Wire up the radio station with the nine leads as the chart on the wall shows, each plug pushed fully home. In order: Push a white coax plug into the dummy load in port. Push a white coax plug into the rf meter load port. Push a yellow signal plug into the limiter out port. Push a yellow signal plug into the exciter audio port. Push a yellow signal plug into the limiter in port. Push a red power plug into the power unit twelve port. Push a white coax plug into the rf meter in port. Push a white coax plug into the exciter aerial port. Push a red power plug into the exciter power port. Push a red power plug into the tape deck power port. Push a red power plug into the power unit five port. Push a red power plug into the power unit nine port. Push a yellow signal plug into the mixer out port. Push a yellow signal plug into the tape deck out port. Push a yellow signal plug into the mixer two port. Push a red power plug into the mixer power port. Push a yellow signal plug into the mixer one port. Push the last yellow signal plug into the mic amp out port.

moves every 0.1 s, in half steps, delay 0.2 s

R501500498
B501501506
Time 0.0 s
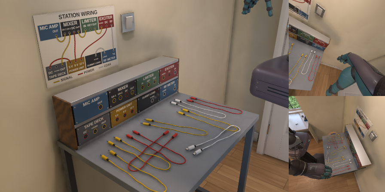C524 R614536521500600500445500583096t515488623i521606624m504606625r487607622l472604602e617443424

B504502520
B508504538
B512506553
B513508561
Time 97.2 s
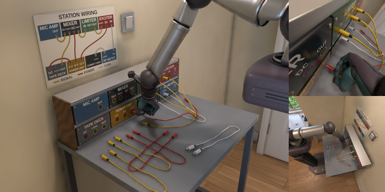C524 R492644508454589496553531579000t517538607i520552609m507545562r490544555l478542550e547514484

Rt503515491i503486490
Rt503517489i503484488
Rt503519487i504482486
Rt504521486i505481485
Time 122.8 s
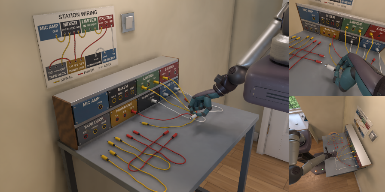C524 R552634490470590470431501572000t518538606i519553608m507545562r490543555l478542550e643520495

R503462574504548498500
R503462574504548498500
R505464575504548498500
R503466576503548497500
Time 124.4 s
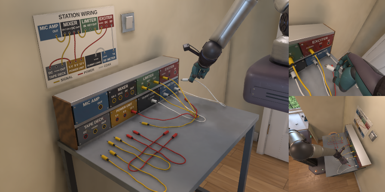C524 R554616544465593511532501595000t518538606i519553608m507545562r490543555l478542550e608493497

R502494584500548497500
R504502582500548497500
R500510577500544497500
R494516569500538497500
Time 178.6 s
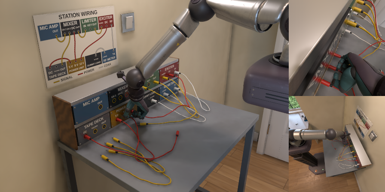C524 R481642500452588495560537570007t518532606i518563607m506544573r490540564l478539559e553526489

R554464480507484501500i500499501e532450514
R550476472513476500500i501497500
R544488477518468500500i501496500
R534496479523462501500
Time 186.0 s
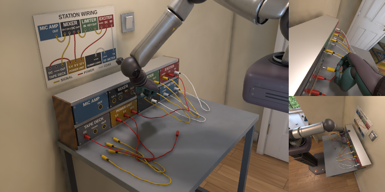C524 R496623508481595526579499562000t514539606i519552608m507545562r490544555l478542550e546511481

hold
R500498503
R496496505
R494498508
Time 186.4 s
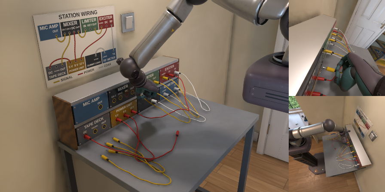C524 R496623508481594527579499561000t514539606i519552608m507545562r490544555l478542550e545511481

R494498508
R495498506
R496498505
R496496505
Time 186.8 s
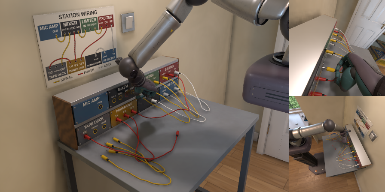C524 R495623509481594527579499561000t514539606i519552608m507545562r490544555l478542550e545512481

R497494503
R499490502
R500488500
R500486497
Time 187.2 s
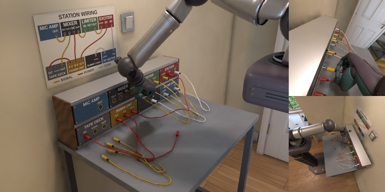C524 R494622510481594527579499561000t514539606i519552608m507545562r490544555l478542550e545512481

R500486497
R499490502
R496494505
hold
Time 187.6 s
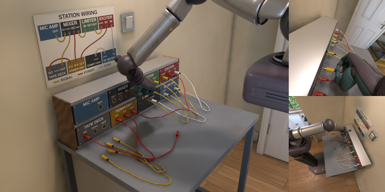C524 R494620509481594527579499561000t514539607i519552608m507545562r490544555l478542550e545510481

Rt505513492i502489492m500500501r500500501l500500501
Rt506515491i503487491
Rt506517489i503485489
Rt506519487i503483487
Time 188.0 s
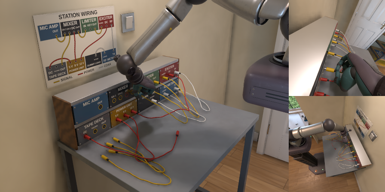C524 R493620510481594527579499561000t514539607i520552608m507545562r490543556l478542551e545511481

Rt506521486i504482486
Rt507522485i505481485
Ri504481485
R500498500t506519487i504483487r500500499
R493496505t506515491i503487491m500500499l500500499
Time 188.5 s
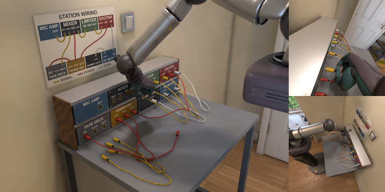C524 R493620510481594527579499561000t514540606i519552608m507545562r490543556l478542551e545511481

R487494510t506517489i503485489
R482492511t506519487i504483487
R481492513t507521485i505481485m500500501l501500501
R481494516t507523484i505479484
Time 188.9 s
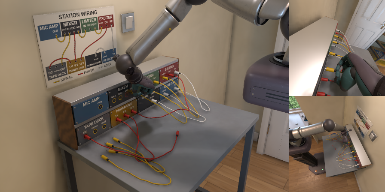C524 R492620510481595527579499561000t514540606i519552608m507545562r490543555l478542550e545511480

R483496514
hold
Rt508522483i505479483
R486496514t507520486i504480486r500500501
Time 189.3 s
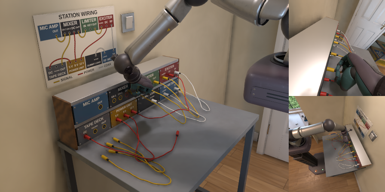C524 R491620511481595527580499561000t513541607i519553608m507545563r490543556l478542551e544512480

Rt507517488i504483488m500500501
Rt506514490i503485490r500499502l500499501
R487496512t507514491m500500502
R492496509500498500500t507512492i503487492r500499502l500499501
R499498504t506507496i501492496m500499505r499500503l501499504
R502498501t505493501i499506499m500499508r500500504l501497505
R502498501t505491501i499509499m500499505r500497505l501499506
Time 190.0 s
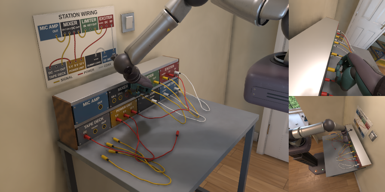C524 R491619511481595527579499561000t512541607i519553608m507545565r490542558l478541552e544512480

Rt507490501i499510499r500497504
Rt503494500i500505500m500500502r500498503
Rt501498499r500500502l500500501
Rt499501499i500499500m500500503
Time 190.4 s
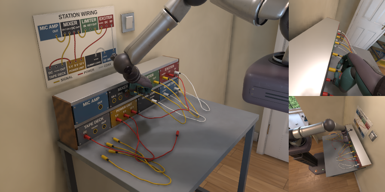C524 R491620511481595526579499561008t518531607i518563607m507544571r490539564l479539559e544512480

R507486495r500501501
R511470491
R513458469502498501500r500500501
R512460442502496501500
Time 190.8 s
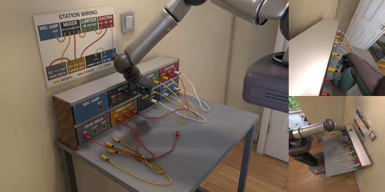C524 R491619511481595526579499561007t518532606i518562607m507544574r490540565l479539559e545510480

R499478415503492503500
R479504398503488505500
R463528392505486507500
R456548394505484507500
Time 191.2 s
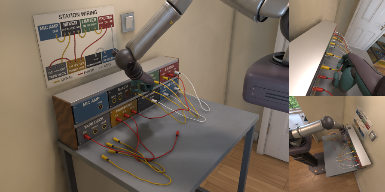C524 R491613499479594527577499564006t518532606i518562607m507544574r490540566l479539559e544504477

R456560397505484507500
R457566400505484507500
R458570401505484507500
R458572404505484507500e447570442
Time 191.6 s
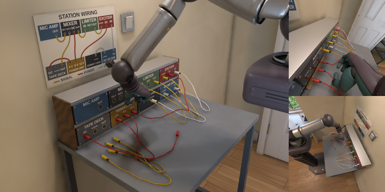C524 R484621484474592528571499570006t517532606i518562607m507544574r490540566l479539559e535511469

R462576412505484507500e453578444
R466582423505484507500
R477578444505486507500
R489570464503488505500
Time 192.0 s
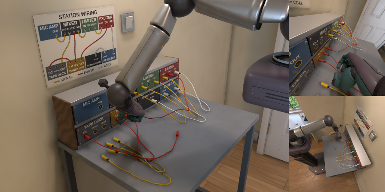C524 R476635468467590528564500577006t517532606i518562607m507544574r490540566l479539559e526523460

R496548483502492504500
R500526494
hold
hold
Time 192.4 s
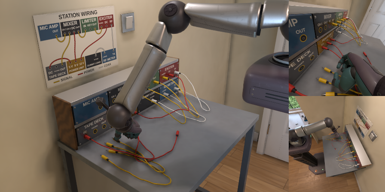C524 R474644463464589527560500580006t517532606i518562607m507544574r490540566l479539559e524531455

hold
R503500503
R499510510
R494522519500498500500
R492532522
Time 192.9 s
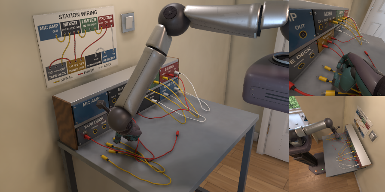C524 R474646464464589527560500580006t517532606i518562607m507544574r490540566l479539559e524532455

R493534518
R497530510
R499524504
R500514503
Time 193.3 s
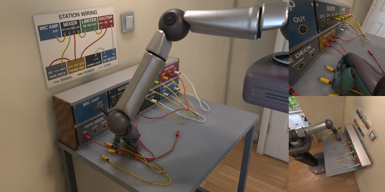C524 R472651466464589527559500581006t517532606i518562607m507544574r490540566l479539559e524537455

R502508501
hold
Rt500504501i500496501
hold
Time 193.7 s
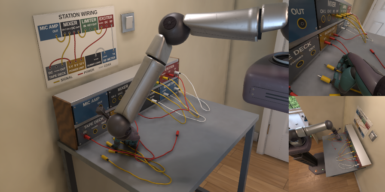C524 R472653466463589527559500581006t518532606i518562607m507544574r490540566l479539559e524538454

Rt500504500i501495500
Ri501495500
Ri500495500
Rt499502500i500495500
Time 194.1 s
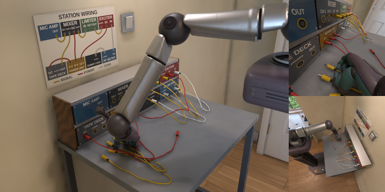C524 R472653466463589527559500581000t518536606i519556608m507544574r490540566l479539559e524538454

Rt499497500i500495500
Rt500502498i501497498
Rt500504498i501497498m500500499r500501498l500500499
Rm500500498
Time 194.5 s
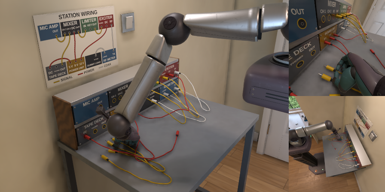C524 R472653467463589527559500581000t518535606i519552608m507544574r490540566l479539559e524538454

Rl500500498
Ri500497499m500500498r500500499
Rr500500499
hold
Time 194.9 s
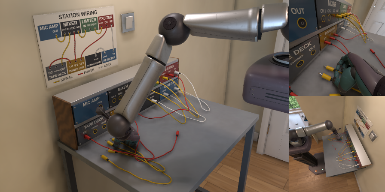C524 R472653467463589527559500581000t518536606i519553607m507544572r490541564l478539557e524539454

hold
hold
R503478500
R503456500499500502500
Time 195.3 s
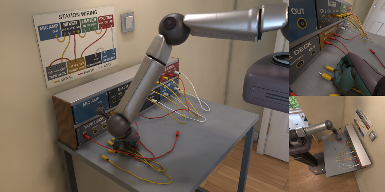C524 R472653467463589527559500581000t518536606i519552607m507544571r490541563l478539557e524539454

R503436500491502508500i501496498
R504430501481504513500t500504499r500500499
R503436505470506519500m500500499l501501499
R502448513465508523500t500505498m500500498r500500498
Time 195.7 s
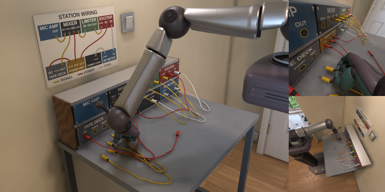C524 R472645466461589523560505580000t518537606i519552608m507544571r490541563l478539557e525530458

R496478523468508522500i501495497m500500497r500501498l500501498
R490504531473506519500t501506497i501494497r500501498
R480524533481504513500
R473530529t501508496i501493496m500500498r499501498l500500498
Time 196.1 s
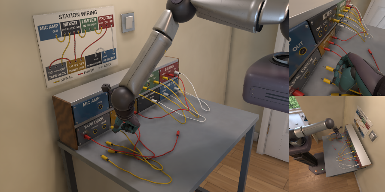C524 R471640469451587510561526575000t518537606i520552608m507544568r490541561l478540555e532523469

R477522520
Rt501509495i501491494m500500497r500501497l500501498
R497502503
Rt501511495i501490494m500501498l501501498
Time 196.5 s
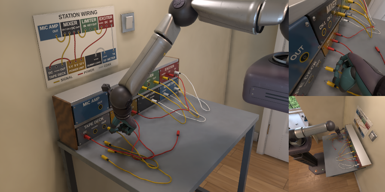C524 R467644473449586506561531573000t518537606i520552608m507544566r490542559l478541553e533527470

hold
hold
R499496504498504496500t501511494m500501499r499501499l500500499
R495496506495508493500
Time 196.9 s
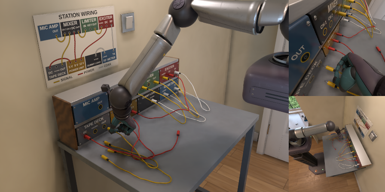C524 R467644473449586506561531573000t517537607i519552608m507545564r490543557l479542551e533528470

R494496508495508493500
R494498508497504495500
R494498508
R494498508
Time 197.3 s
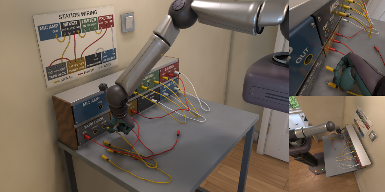C524 R466643474452587506565531570000t517538607i519552608m507545563r489543556l478542551e533529470

R492498509
R492498509
hold
hold
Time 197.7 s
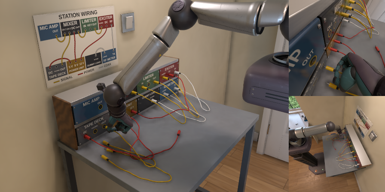C524 R464644475453588506565530570000t517538607i519552608m507545563r489543556l478542551e533530470

Rt502513493i503488492r500500499
Rt502515491i503486490
Rt503517489i504484488
Rt503519488i504482487
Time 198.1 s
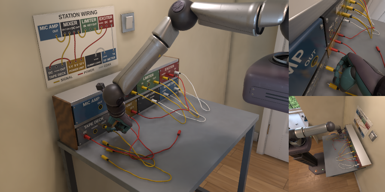C524 R464644475453588506565530570000t517538607i519552608m507545563r490543556l478542551e533530470

R498496506t503520486i504481485
R494494508t503521486l500500501
R490494512t504522485i505480484
R487492512
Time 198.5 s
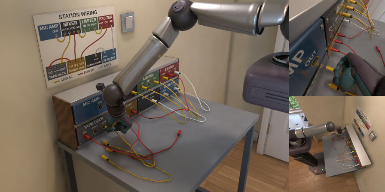C524 R464643475453588506565530570000t517538607i519552608m507545563r490543556l478542551e533530470

R486492514
R484492515t504523484i505479483
R484492518
R484492518
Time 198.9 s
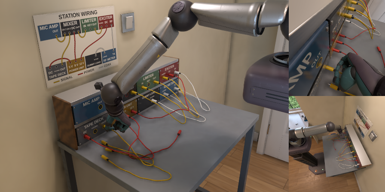C524 R462643476453588505565530570000t517538607i519552608m507545563r490543556l478542551e532531469

R483492520
hold
hold
hold
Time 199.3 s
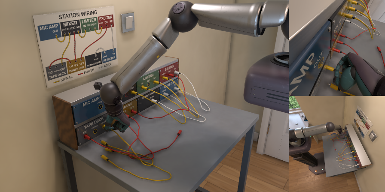C524 R462643476453588505565530570000t517539607i519552608m507545563r490543556l478542551e532532469

R491496511
R499498502t503517488i504484488m500499502r500499502l501499501
Rt502504496i501498496m499499504r500499503l501497503
R500498503t501494500i499508499m499499506r500498508l501498507
Rt501493501i499510500m500499508r500499505
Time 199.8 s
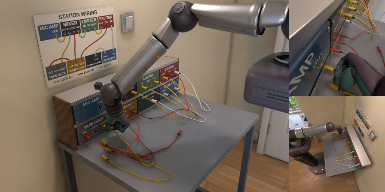C524 R462643476452588506565531570000t517539606i519553608m507545565r490542558l478540552e532531469

Rt501492501i499510501
Rt500496500i499504501m500499504r500500502l500500502
R507494498t500499499m500500502
R515478497t500501500i500499500r500500502
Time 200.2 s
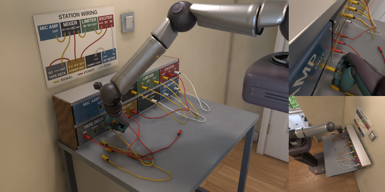C524 R461643477452588506565530570007t518531607i518563608m507543573r490541563l478539558e532531470

R526462491
R526456470505506497500r500499501
R521464444512514492500
R502480423522522487500r500499501
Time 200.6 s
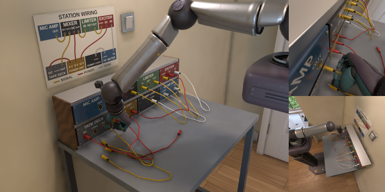C524 R464640476452588506565530570007t518532606i518563608m507543574r490541565l478539559e533526471

R487498413527528481500
R480518422528530479500
R482534438528530479500
R490542460524524481500
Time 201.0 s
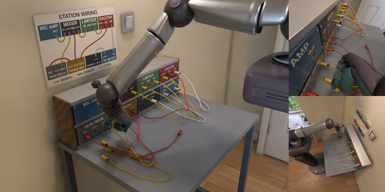C524 R464637465461590521575517564006t518532606i518563608m507543574r490540566l478539559e524531456

R498540477517518486500
R502528491511512491500
R503514497505506497500
hold
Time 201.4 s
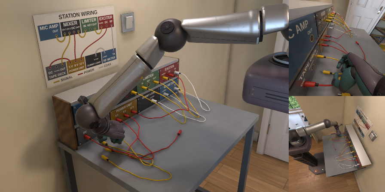C524 R462644459474589537584501555006t518532606i518563608m507543574r490540566l478539559e520545441

hold
R503498500
hold
R500504506
R494514516
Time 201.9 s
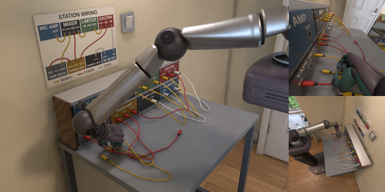C524 R462645459476589539585500553006t518532606i518563608m507543574r490540566l478539559e520547440

R490524521
R490532521
R494532513
R498528509
